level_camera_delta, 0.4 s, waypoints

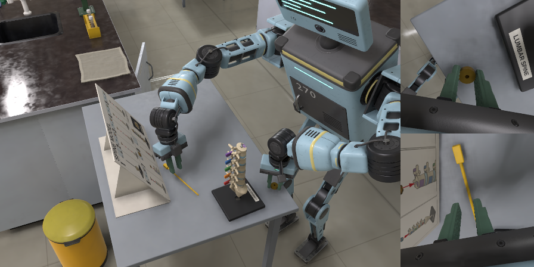R -110 1001 916, 13 98 -16, 75 1 66, 22. L 236 1032 855, -1 100 0, -96 -1 28, 24. Base. Camera 1057, -2 67 74, 100 2 0

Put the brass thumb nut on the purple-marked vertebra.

R500500500 L512348486501468500476
